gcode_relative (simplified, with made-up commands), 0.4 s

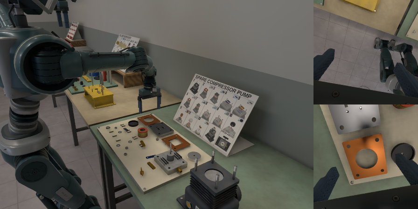R 555 -37 86, -1 0 -100, -100 9 1, 105. L 283 396 512, 0 0 -100, 0 -100 0, 110. Base. Camera -95 -960 605, 55 73 -40, 80 -60 0

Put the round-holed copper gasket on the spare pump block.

T1 G91 G1 X1.5 Y1.8 Z-37.2 A0.0 B-0.5 C-0.1 S105.0
